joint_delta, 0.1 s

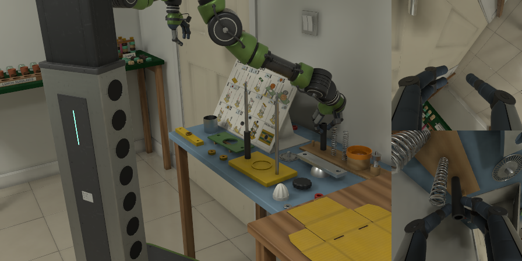R joints 57 16 46 55 -34 143, 440 -561 99, 36 31 -88, -65 76 0, 12, tips 0 -15 145, 12 15 146, -12 13 147. L joints 0 37 57 0 -105 0, 726 220 311, 48 0 -88, -88 0 -48, 32, tips 0 25 146, 12 -24 146, -12 -24 146. Torso joints 837. Base. Camera -1086 -1071 732, 76 53 -37, 55 -83 -7

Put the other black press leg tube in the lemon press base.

R501468594433460582488t500511496i500493497m500490496 L500500501500500500501t500500500i500500500m500500500 B500500500
